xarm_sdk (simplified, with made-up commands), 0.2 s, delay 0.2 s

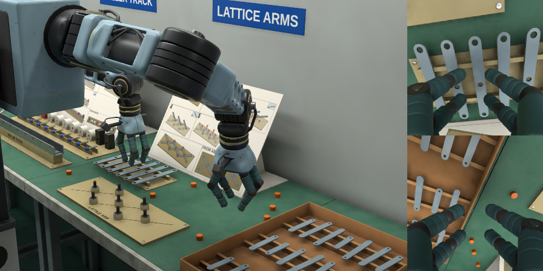R 326 -366 131, 13 6 -99, -38 93 1, 24, tips 18 -20 131, 19 20 131, -19 20 131, -19 -20 131. L 410 133 61, 5 -1 -100, 14 99 0, 22, tips 19 19 131, 19 -19 131, -19 -19 131, -19 19 131. Base. Camera -491 -1167 662, 63 70 -32, 74 -67 1
right.set_servo_cartesian([325.8, -365.7, 130.7, 179.6, 8.4, -157.8])
right.set_gripper_position(183)
right.move_thumb(18.4, -20.2, 131.0)
right.move_index(18.6, 20.1, 131.1)
right.move_middle(-18.6, 20.0, 130.8)
right.move_ring(-18.6, -19.9, 130.7)
left.set_servo_cartesian([409.8, 133.5, 60.7, -179.8, 2.8, 171.7])
left.set_gripper_position(167)
left.move_thumb(18.6, 19.2, 131.3)
left.move_index(18.6, -18.9, 131.1)
left.move_middle(-18.6, -19.0, 131.2)
left.move_ring(-18.6, 19.4, 131.2)
base.move(0.0, 0.0, 0.0)

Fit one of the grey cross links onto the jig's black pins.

right.set_servo_cartesian([325.7, -365.6, 130.8, 179.6, 8.4, -157.8])
right.set_gripper_position(185)
right.move_thumb(18.6, -20.5, 130.7)
right.move_index(18.6, 20.2, 131.0)
right.move_middle(-18.6, 20.1, 130.7)
left.set_servo_cartesian([426.8, 138.8, 51.8, -180.2, -0.2, 179.6])
left.set_gripper_position(163)
left.move_thumb(18.6, 19.2, 131.2)
left.move_index(18.6, -19.0, 131.0)
left.move_middle(-18.6, -18.8, 131.6)
left.move_ring(-18.6, 19.2, 131.6)
base.move(-0.1, 0.0, 0.0)
